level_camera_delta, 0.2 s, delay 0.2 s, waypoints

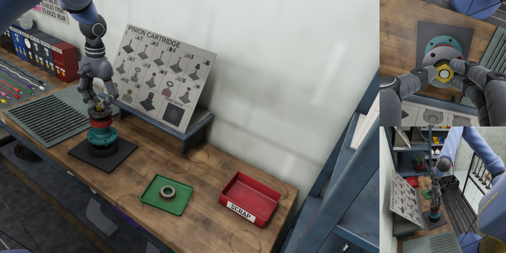R -259 519 804, -1 100 -1, -93 -1 37, 19, tips 0 -21 174, 15 20 177, -15 22 177. Base. Camera 744, 6 59 81, 99 -11 0

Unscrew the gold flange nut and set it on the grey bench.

R500496501501410500485t500531484i500476490m500474489 B500500500
